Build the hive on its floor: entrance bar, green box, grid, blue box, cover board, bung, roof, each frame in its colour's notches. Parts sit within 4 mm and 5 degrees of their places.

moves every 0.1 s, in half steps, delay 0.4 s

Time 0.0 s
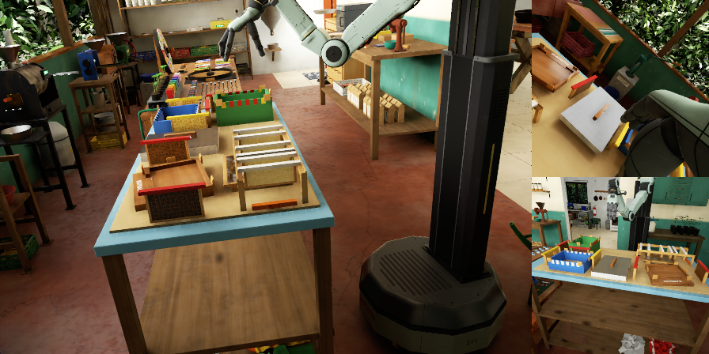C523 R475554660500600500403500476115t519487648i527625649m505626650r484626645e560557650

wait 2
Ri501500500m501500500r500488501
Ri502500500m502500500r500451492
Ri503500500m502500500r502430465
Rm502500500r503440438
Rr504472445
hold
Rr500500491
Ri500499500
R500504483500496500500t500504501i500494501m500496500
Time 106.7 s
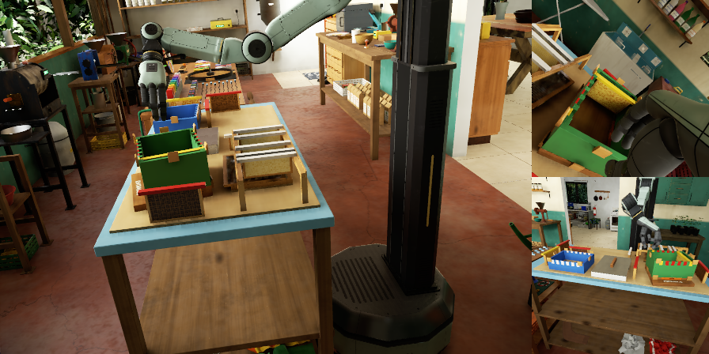C523 R408584585491599494512495401027t520533648i530579650m508580650r487548580e489543617

R497520510
hold
hold
hold
R500516500
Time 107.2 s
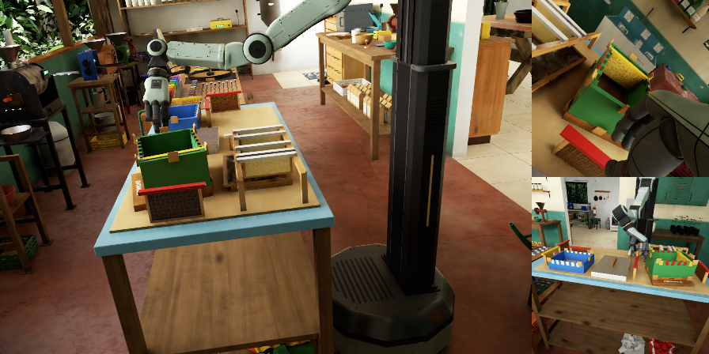C523 R405599597488599499507499400027t520533648i530579650m508580650r487548580e490544622

R500532500500502500500
R500536500
R499532498
R500518500
hold
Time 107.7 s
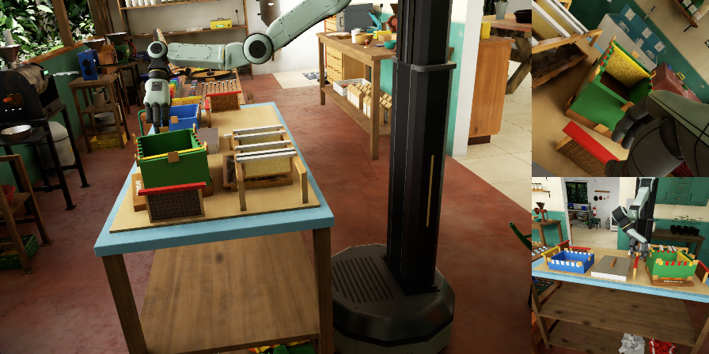C523 R405601598488599499507500400027t520533648i530579650m508580650r487548580e490544622

hold
R502500499i500499500m500499500
Rt500503500i500496500m500495500
hold
Rt500503500i500496500m500495500
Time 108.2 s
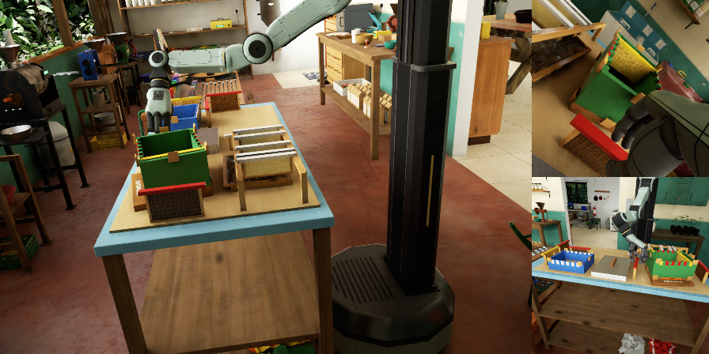C523 R405608598488599499506500400027t520533648i530579650m508580650r487548580e490544622

Rt499503500i500496500m500495500
Ri500496500m500495500
Rt500503500i500496500m500495500
Rt500498500i500496500m500501500
Rt500501500i501500500m500499500
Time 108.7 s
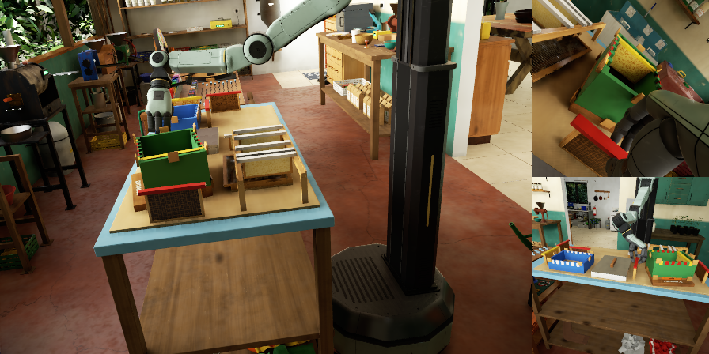C523 R405608598488599499506500400020t520536648i530575650m508575650r487548580e490544622

Rt500505499i500499499m500497499r500500499
Rt501511498i499497499m500495498r500500496
Rt501512497i499495498m500494497
Rr500500496
Rt501511497i499494498m500493497r500500497
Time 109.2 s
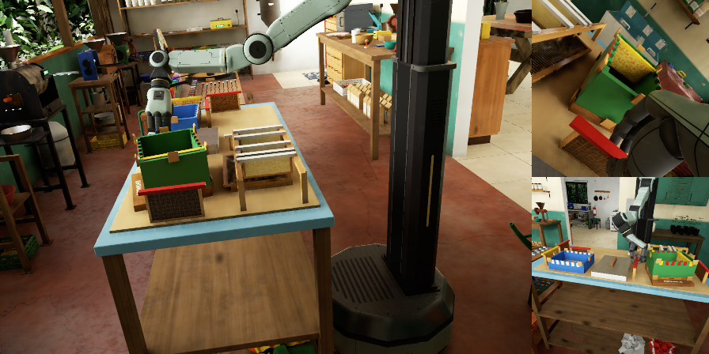C523 R405608598488599499506500400017t519536649i531571650m508572650r487548580e490544622

Rr500500497
Rm499494498r500500497
Rr500501497
R500496500t501513496m499493497r500501497
R500476500t501516496i499493498m500492497r500501497
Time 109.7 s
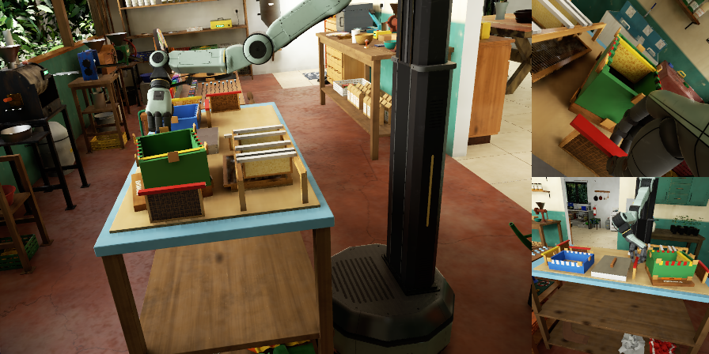C523 R405608598488599499506500400013t520538648i531571649m508571650r487548575e490544622

R500450500t501516495r500501497
R500430500r500501498
R499418498i498492497m499491496r500502498
R502406493
R503396486502498499500
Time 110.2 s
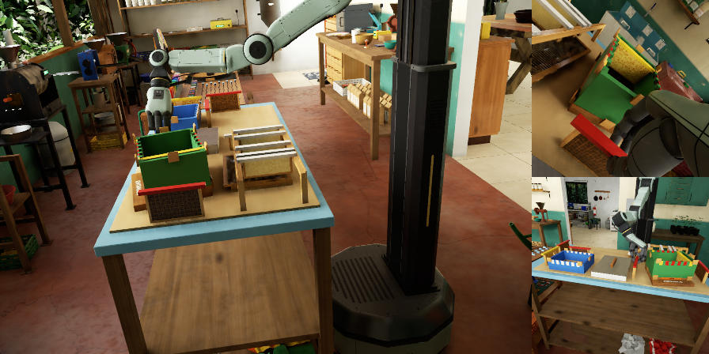C523 R405606598488599499506500400013t520538648i531571650m508571650r486549570e490544622

R505394474502496499500
R509396460499496498500
R513414444499494498500
R518432427499492498500
R524464410499490498500
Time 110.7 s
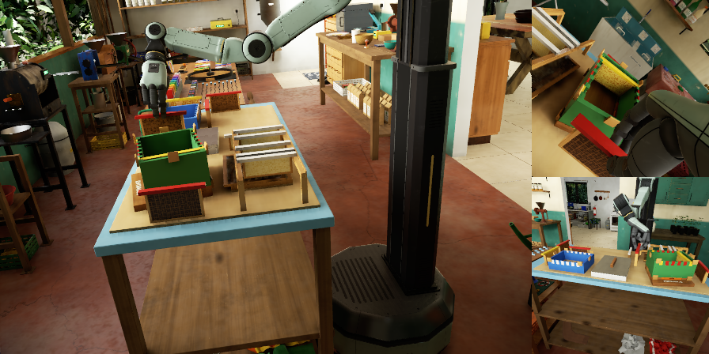C523 R405582596487599499507500400013t520539648i530571650m508570650r486552567e489543621

R526490398500488500500
R530506393500488500500
R533508394500490500500
R534510396500488500500
R534510398498488501500
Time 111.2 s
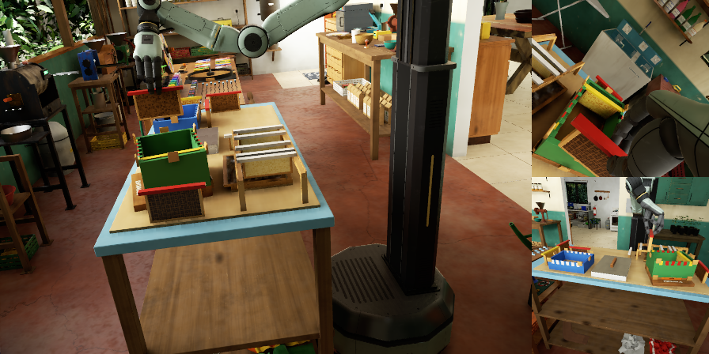C523 R409562579488599499513500401013t520539648i530571650m508570650r486552567e486538612

R536512401497490499500
R533516411499490498500
R521526441500492500500
R510532475
R503522497
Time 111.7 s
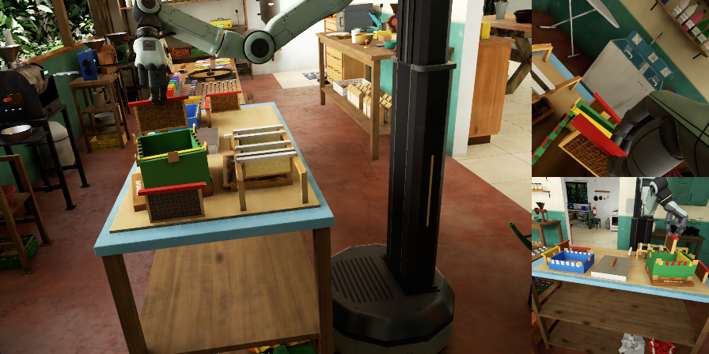C523 R418564550488599498524501403013t520539648i530571650m508570650r486552567e490540597

R499506503
hold
hold
R502516499498498501500
R504534499499496503500
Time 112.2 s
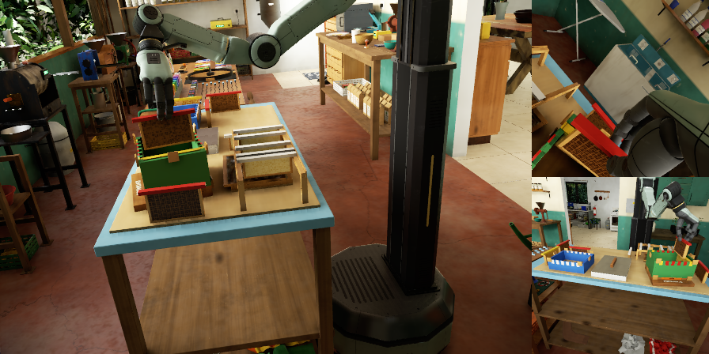C523 R423571536489599497529501404013t520539648i530571650m508570650r486552567e493542590

R502552499501496502500
R500564500498498501500
R501568502493500498500
R499560503488500496500t500516495i500493498
R500544504488500496500
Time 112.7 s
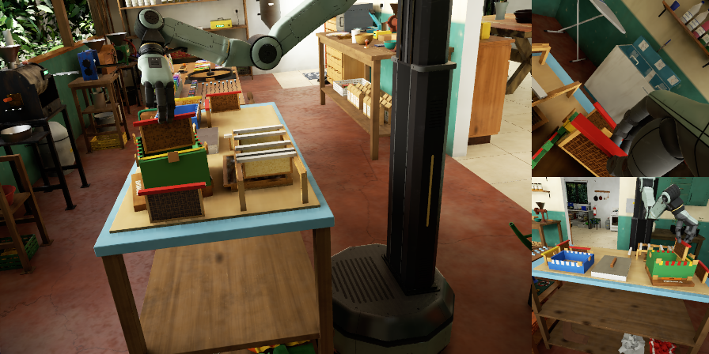C523 R423574536488599496531500405013t520539648i530571650m508570650r486552567e494544590

R500526504489500498500
R501510502
hold
hold
hold
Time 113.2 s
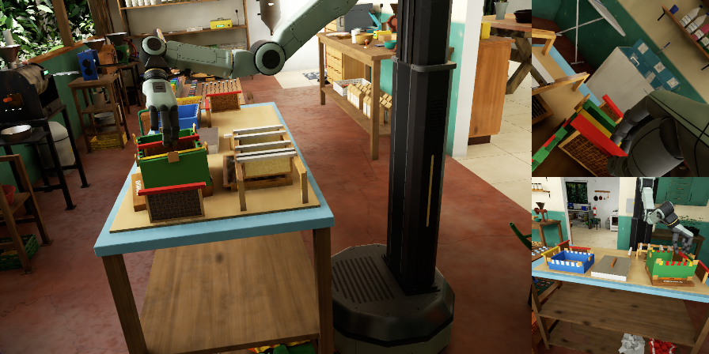C523 R423590536490599490531493405013t519539648i531571650m508570650r486552567e496549593

R500504500500502500500
R500508500499504498500
R502510499
R500512500t501512496i499495498m499493497
R500508500t500504499i500498499m500498499
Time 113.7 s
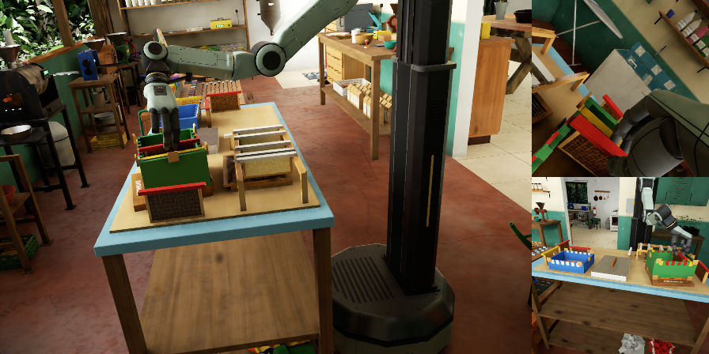C523 R423592536490599487531490406013t519539648i531571650m508570650r486552567e496549594

R500502500t500499500i500501500m500501500
hold
Ri500501500m500501500
Rt500499500i500501500
Rt500497500i500504500m500503500r500500501
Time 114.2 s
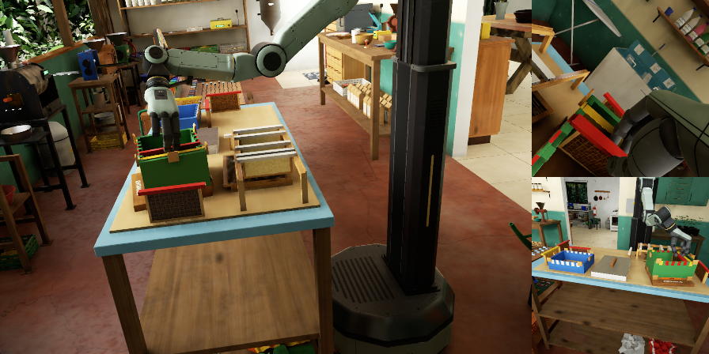C523 R423595536491599487530490405013t519538648i531571650m508571650r486552567e497550594

hold
Rt500499500m500503500r500499502
Rt500501500i500503501
Ri500503501
Ri500503501
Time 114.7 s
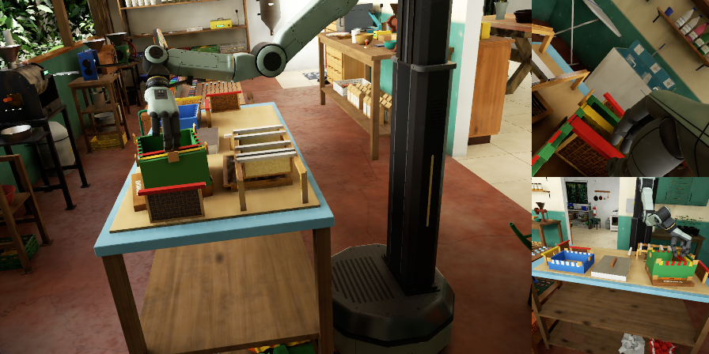C523 R423595536491599486530490405018t519536648i531573650m508573650r486552567e497550594

Ri500504501
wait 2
R500476500t500497500i501508501m500504500r500499502
R502452493i501509500r500499506
R503444469500504500500i500504500r500499507
R508452441497508499500i499499499r500499507
R512466417495512498500i499497500
R515482403495514498500r500499503
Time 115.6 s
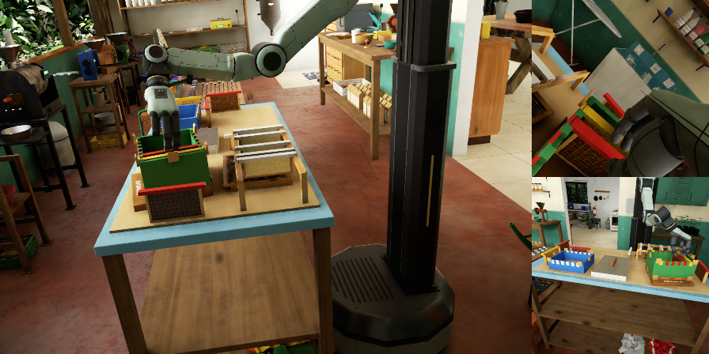C523 R423593536491599486530490405023t519535649i531578650m508576650r486550570e497550594

R516492396496514500500
R517500397494512500500r500500501
R518514406494512500500
R516534422494510500500
R510562453496506500500
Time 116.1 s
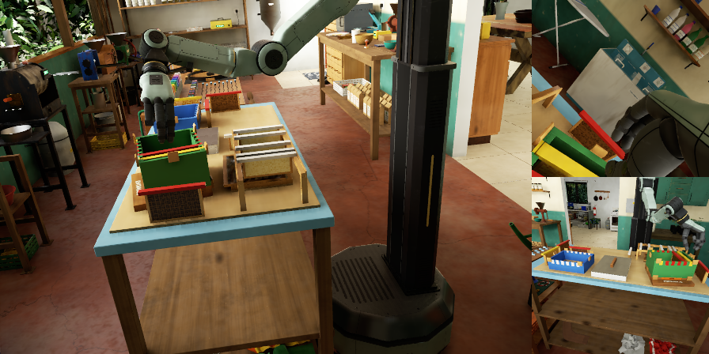C523 R426582519491598485522487403028t519533648i531580650m508580650r487548579e498548586

R503582486
R499574503
R498552505
R499524503
hold
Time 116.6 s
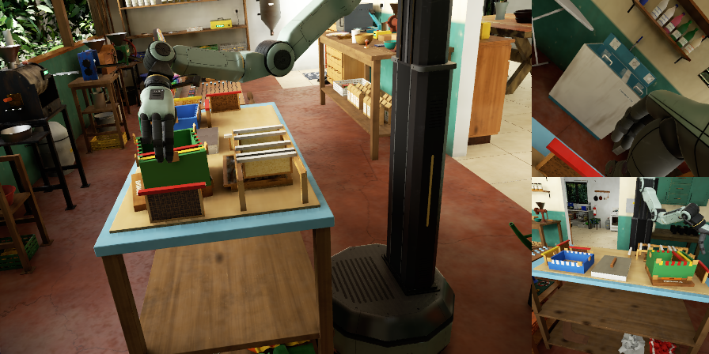C523 R430588496491598482512483402028t519533648i530580650m508580650r487548580e502547576

hold
hold
R501518502
R501534502
R500538500
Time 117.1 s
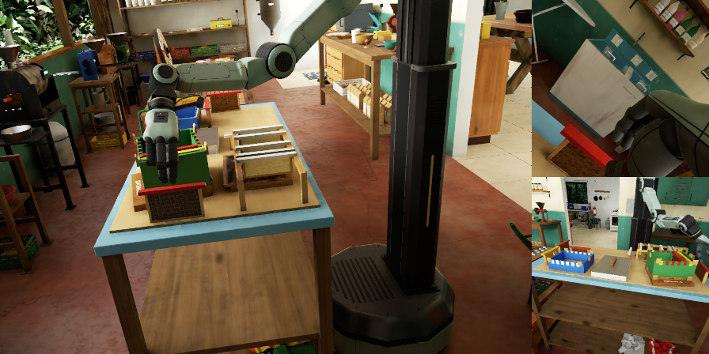C523 R430600496490598481512482402028t519533648i530580650m508580650r487548580e502549577

R499530498501500502500
R500518500
hold
hold
Rt500501500i500498500m500497499
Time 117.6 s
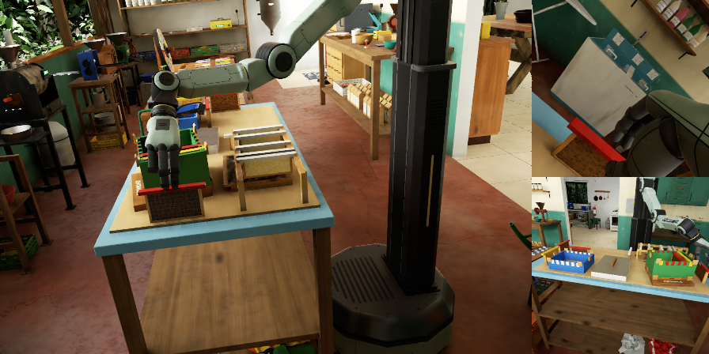C523 R430606497490598481512482402028t519533648i530580650m508580650r487548580e502548577

Rt500504500i500495500m500494499
Ri500495500
Rt500504500i500495500m500495500
Rt500504500i500495500m500496500
Rt500504500i500495500m500496500
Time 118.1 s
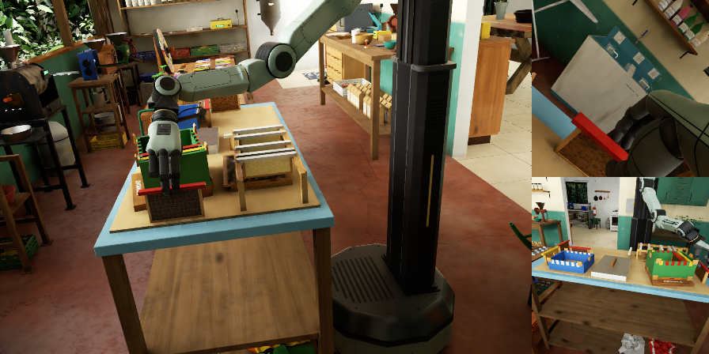C523 R430608497490598482512483402027t519533648i530579650m508579650r487548580e502548576

Rt500499500i500494500m500501500
Rt500504499i500498499m500499499
Rt501509497i499497498m500497498r500500497
Rt502513496i499497498m499495498r500500496
Ri499496498
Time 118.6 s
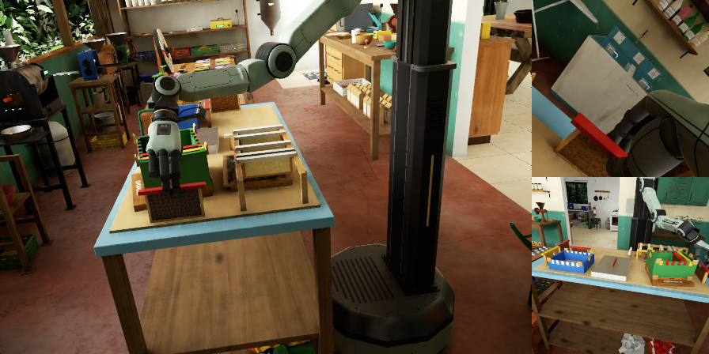C523 R430608497490598482512483402015t519537649i531572651m508572650r487548580e502548576

Rt501510497i499494498r500500497
Rm500495498r500500497
Rr500500497
Rt501510498r500501497
R500496500t501512497m500494498r500501497
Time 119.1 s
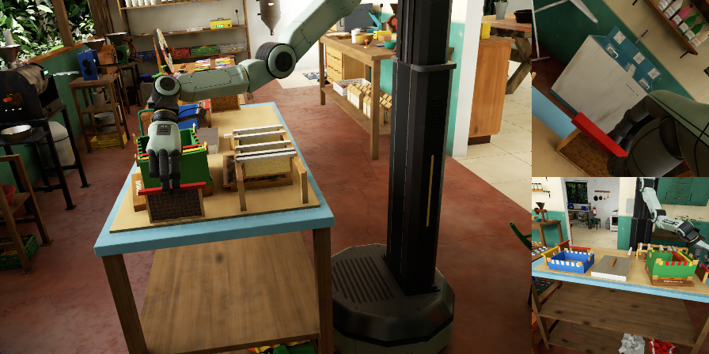C523 R430608497490598482512483402014t520539648i531572650m508572649r487548576e502548576

R500474500t501515496i499493498m500493498r500501497
R500450500r500501497
R501428502t501516495i499492497
R501412502m499493497r500501498
R498400507
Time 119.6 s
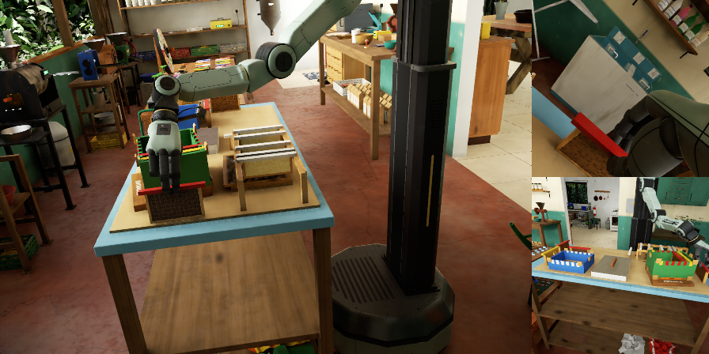C523 R430607497490598482512483402013t520539648i530571650m508571649r487549571e502548576

R496394517
R492394529502496499500
R491398540502494499500
R488408554502494499500
R483424568502492499500
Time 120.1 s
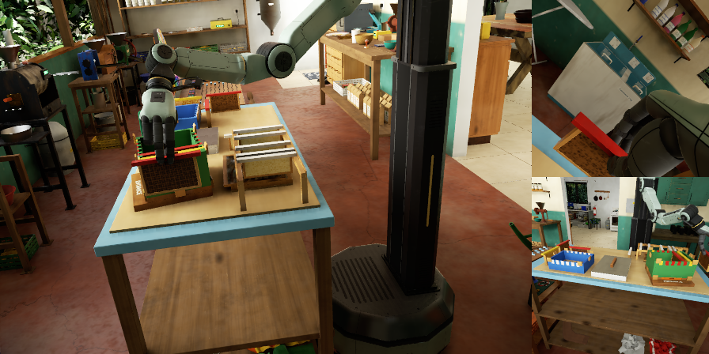C523 R430585498489598481512483402013t519539648i531571649m508571649r487551568e502548577

R481456586504490499500
R478486602504488499500
R479506610504486499500
R479514608504486499500
R482524601504488499500
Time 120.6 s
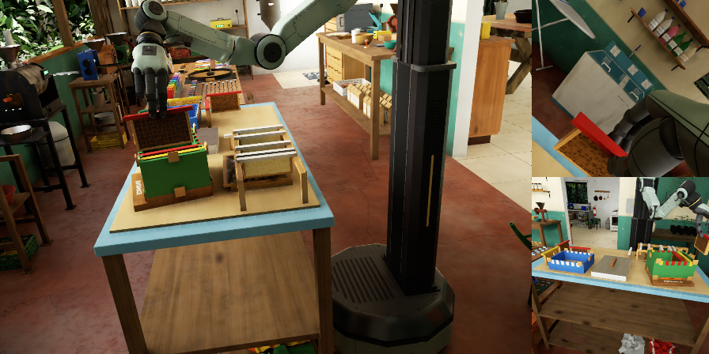C523 R426561512489598482518484403013t519539648i531571649m508571649r487551568e496542581

R486534588504490499500
R494540553502494499500
R498540518
R500526500
hold
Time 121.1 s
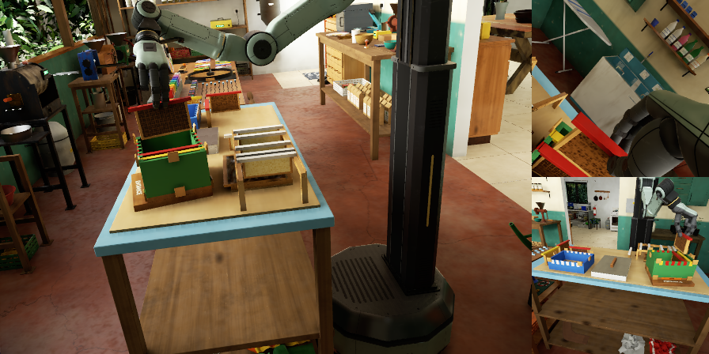C523 R421564540492598484529487405013t519539648i531571649m508571649r487551568e491541594

R500500500
hold
hold
hold
R502506499500502504500
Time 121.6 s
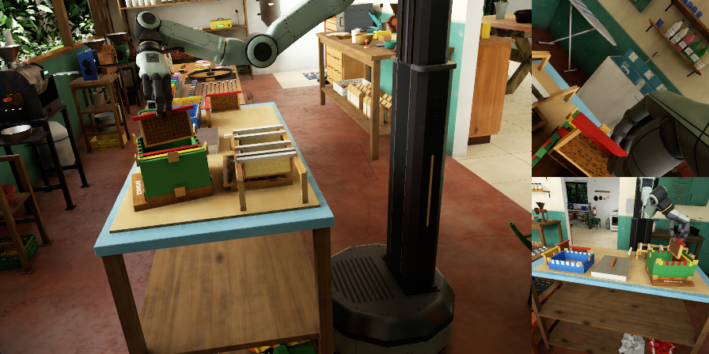C523 R421571544492598484531488406013t519539648i531571649m508571649r487551568e491543598

R504516499497502510500
R504538499498502507500
R502558499500502504500
R501570502496500501500
R499570503494500500500
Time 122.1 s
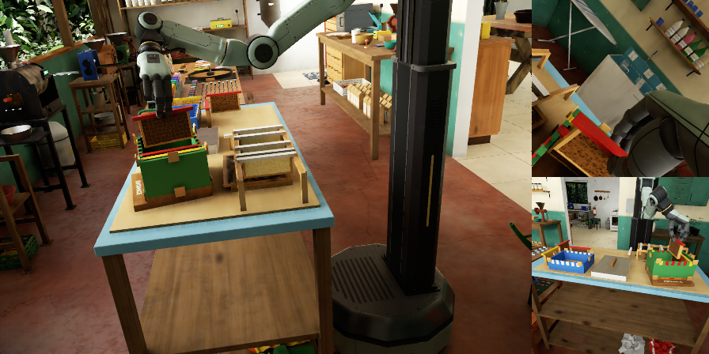C523 R420572545490598484530488405013t519539648i531571649m508571649r487551568e492544598

R499558503492500496500
R501540502490500497500
R501520502
hold
hold
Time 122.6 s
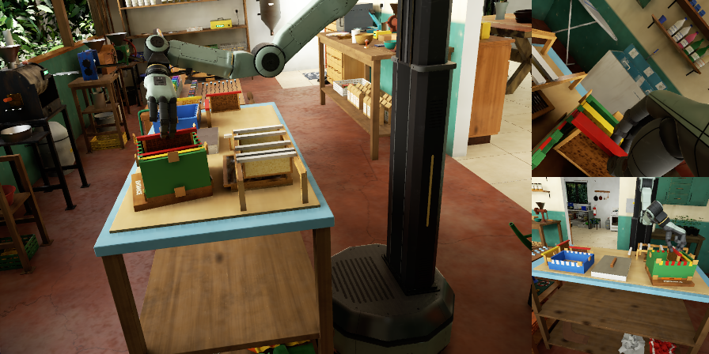C523 R421589545488597481530485406013t519539648i531571649m508571649r487551568e496551599

R500504500499500498500t502516495i499493498m500492496r500501500
R500510500
R500512500
R500512500t501512497i499495499m499494498
Rt500504499i500498499m500498499
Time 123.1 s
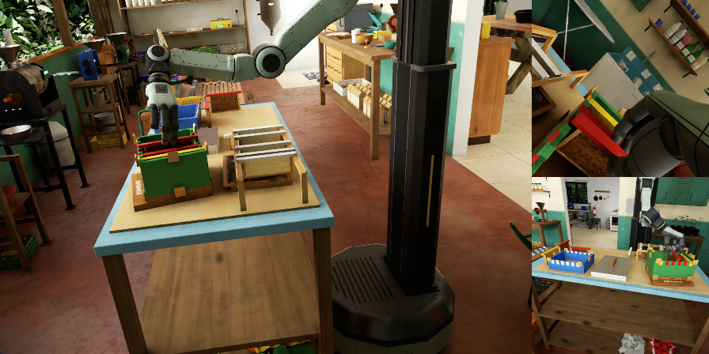C523 R421593545489597477530481406013t519539648i531571649m508571649r487551568e497552601

Rt500499500i500501500m500501500
hold
Ri500501500m500501500
Rt500500499i500501500m500501500
Rt500498500i500502500m500502500
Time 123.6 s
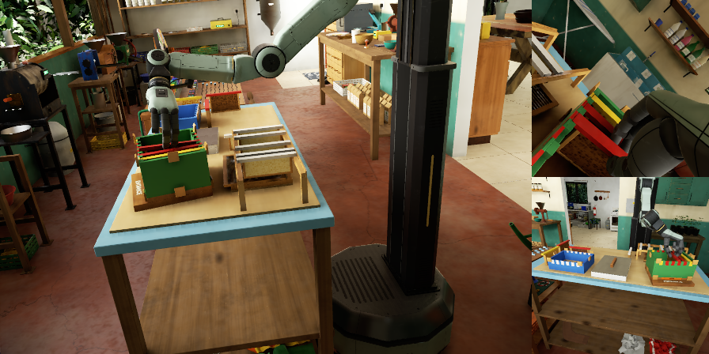C523 R421595545489597477529481406014t520538648i531571650m508571649r487552568e497552601

Rt500498500
Ri500502500m500502500r500499502
Rt500501500i500502500
Rt500501500
Ri500502500
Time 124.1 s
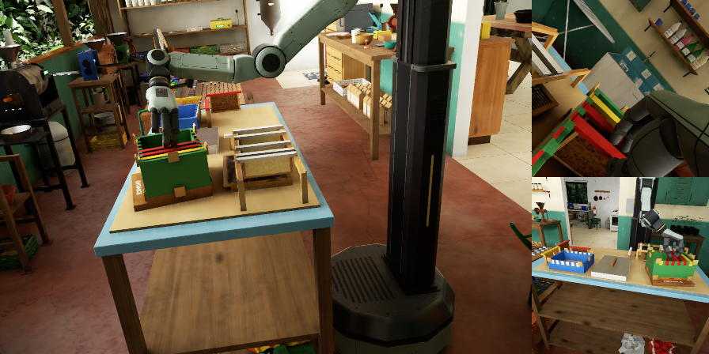C523 R421595545489597477529481406018t520536648i531573650m509574649r487552568e497552601

hold
R500496500500502500500t500498500i500504500m500502500
R499476503t500497500i500506500m500504500r500499504
R500456511500506500500i500507500r500499506
R495458538502518499500i500502500r500498507
R493472567502530499500t500499500r500499506
R491480578501536497500m499501500r500499504
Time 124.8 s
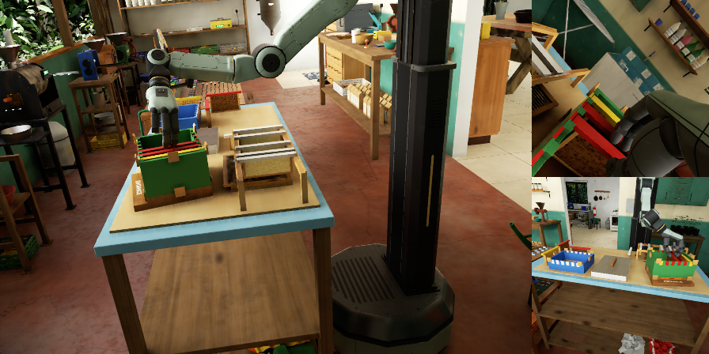C523 R421595545489597477529481406020t520536648i531576649m509575649r487551570e497552601

R491484578501538497500
R491486578503536497500i500499501r500500501
R493488577503536497500
R493490579504536499500
R494496581502536499500
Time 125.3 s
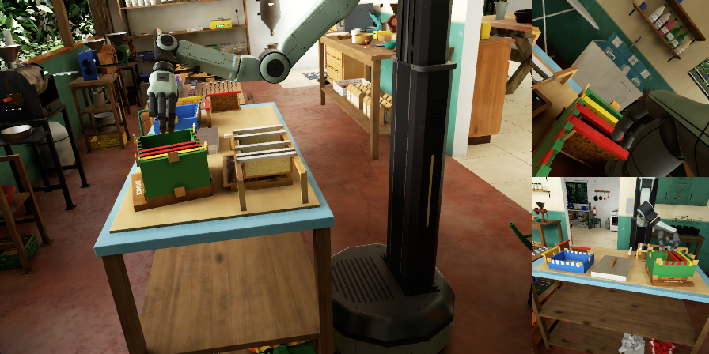C523 R419586557486597481509482402027t519533648i531580649m509579649r487549579e501558607

R494500581501538497500
R493504579501538497500
R495508579503536497500
R496508581503536497500
R497508582501536497500
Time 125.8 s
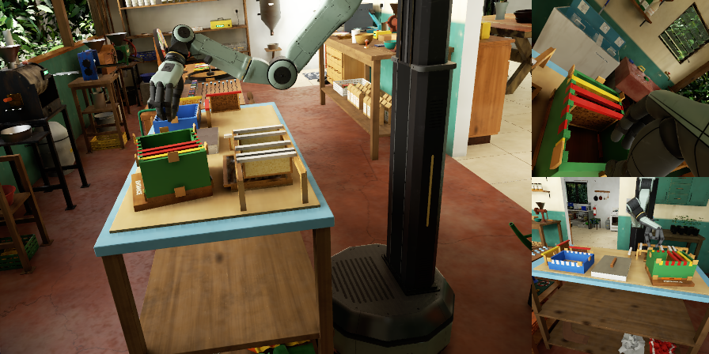C523 R417583577482598488478484404027t519533648i531579650m508580649r487548579e508566616

R497508582501536497500
R499508582501538497500
R500506581501538497500
R500508581501536497500
R501508583501536497500
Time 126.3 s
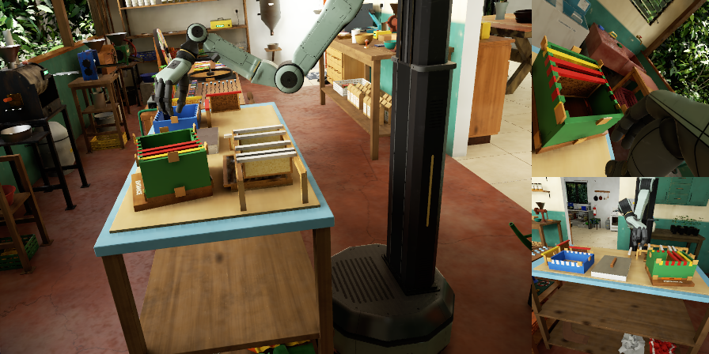C523 R415584602482598495443486419027t519533648i531579650m508580649r487549579e515571623

R502508585501536497500
R504508584501536497500
R504508584501538497500
R505508581501538497500
R505508581501536497500
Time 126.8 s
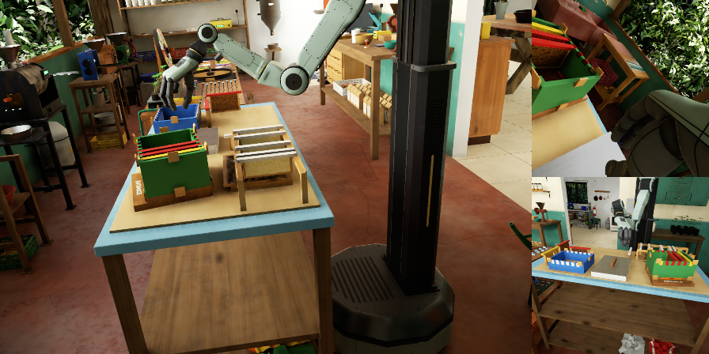C523 R415587625484599501418488444027t519533648i531579650m508580649r487549579e520574629

R506508585501536497500
R506508585499536498500
R508508585499536498500
R510508584499538498500
R509506582499538498500
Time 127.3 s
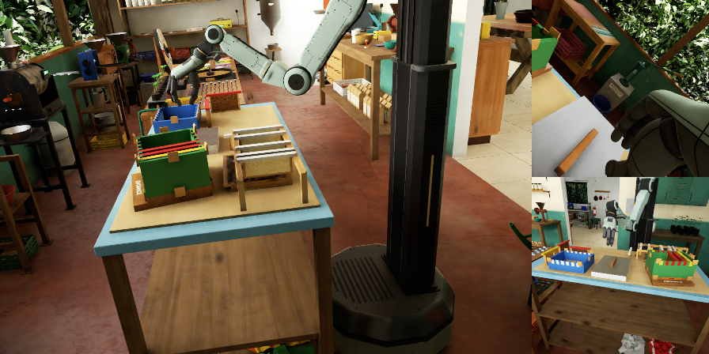C523 R417589649488599506403490476027t519533648i531579650m508580649r487549579e524575633

R510506584499536498500
R512508583499536498500
R514508584499536498500
R514508582499536498500
R514506584499538498500
